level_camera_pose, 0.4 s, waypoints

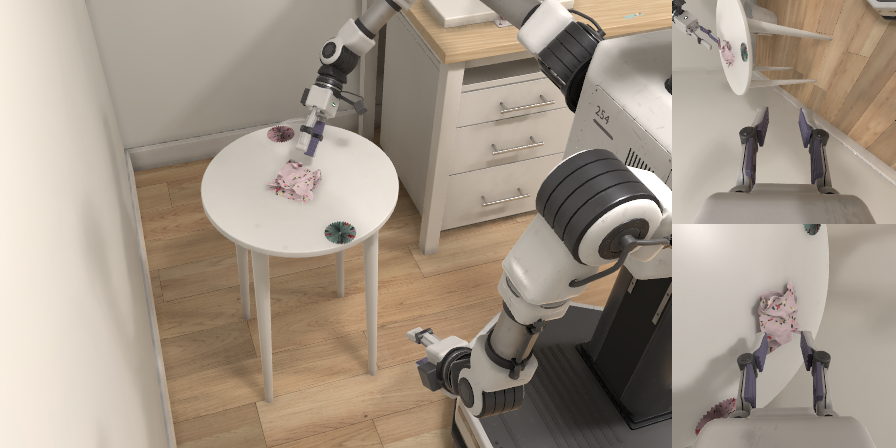R -64 975 1256, -33 67 -66, -31 -74 -60, 43. L 139 925 668, -30 62 72, 32 78 -54, 40. Camera 1662, 0 70 72, 100 0 0
R484744564467567434469426440043 L535731417470562572532578446040

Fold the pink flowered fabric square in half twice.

R480740559480590461459456420062
